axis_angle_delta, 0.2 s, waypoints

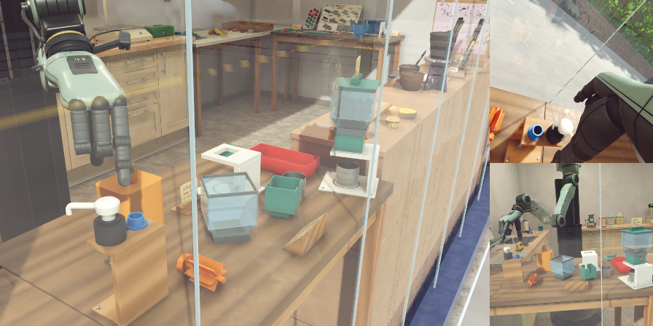R 583 -472 233, 10 -10 -99, 80 -58 14, 82, tips 20 -13 148, 20 124 149, 8 53 95, -13 49 87. Camera 1003 -984 490, -35 86 -37, 92 38 1

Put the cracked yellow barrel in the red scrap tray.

position: 0.0 0.1 -0.1; rotation: 0.36 0.60 0.71 0.3; gripper: 8.3; thumb: 0.0 0.0 0.0; index: 0.0 0.1 0.0; middle: 0.1 0.0 -0.5; ring: 0.0 0.0 -0.7
